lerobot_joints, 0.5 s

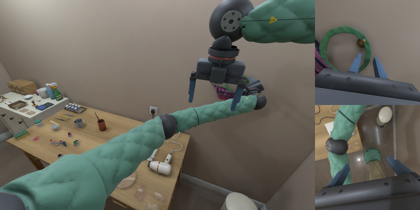R joints 118 29 -92 121 -63 88 -89, 543 23 703, 0 0 -100, 0 -100 0, 110. L joints 70 -1 -68 60 -36 -62 -53, 1112 -166 585, 98 14 16, 0 -76 65, 35. Torso joints 887. Camera 151 32 917, 78 33 -53, 39 -92 -1
{"right_j1.pos": 118.4, "right_j2.pos": 29.2, "right_j3.pos": -91.6, "right_j4.pos": 121.2, "right_j5.pos": -62.9, "right_j6.pos": 87.9, "right_j7.pos": -88.8, "right_grip.pos": 100, "left_j1.pos": 69.7, "left_j2.pos": -1.3, "left_j3.pos": -67.8, "left_j4.pos": 59.7, "left_j5.pos": -35.8, "left_j6.pos": -62.0, "left_j7.pos": -52.7, "left_grip.pos": 32, "t1.pos": 886.8}

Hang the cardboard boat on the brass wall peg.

{"right_j1.pos": 118.4, "right_j2.pos": 29.2, "right_j3.pos": -91.6, "right_j4.pos": 121.2, "right_j5.pos": -63.0, "right_j6.pos": 87.9, "right_j7.pos": -88.8, "right_grip.pos": 100, "left_j1.pos": 65.5, "left_j2.pos": 2.9, "left_j3.pos": -68.1, "left_j4.pos": 75.5, "left_j5.pos": -35.4, "left_j6.pos": -71.2, "left_j7.pos": -58.3, "left_grip.pos": 88, "t1.pos": 887.0}
